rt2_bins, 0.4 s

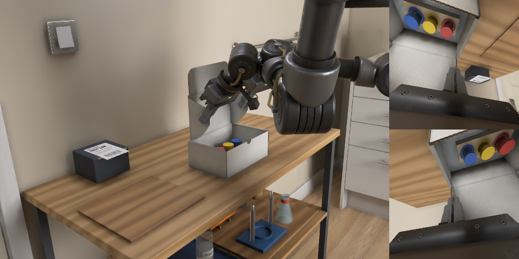R 568 -46 960, 60 8 -80, -13 99 0, 2. L 533 140 959, 59 14 -80, -23 97 0, 2. Base. Camera -248 773 1265, 75 -58 -32, -62 -79 -4

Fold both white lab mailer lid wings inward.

0 118 126 118 135 91 128 254 118 127 118 135 91 128 255 128 128 128
